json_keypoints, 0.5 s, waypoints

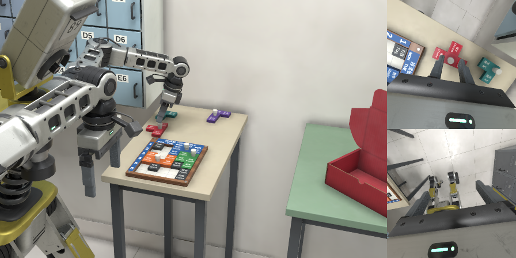R 303 -158 1110, 0 0 -100, 0 -100 0, 110. L 139 637 860, -33 -9 -94, -25 97 0, 34. Base. Camera 747 -1018 1709, -25 86 -45, 96 29 2
{"right": {"points": [302.8, -158.0, 1230.4, 302.8, -92.9, 1110.5, 302.8, -222.9, 1110.4]}, "left": {"points": [178.5, 647.5, 972.5, 132.0, 663.2, 859.6, 145.8, 610.7, 859.7]}, "base": [0.0, 0.0, 0.000]}

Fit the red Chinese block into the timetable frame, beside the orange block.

{"right": {"points": [302.9, -157.8, 1230.4, 302.8, -92.8, 1110.4, 302.8, -222.8, 1110.4]}, "left": {"points": [178.0, 647.7, 944.9, 131.7, 663.2, 832.0, 146.1, 610.9, 832.0]}, "base": [0.4, 0.0, 0.000]}
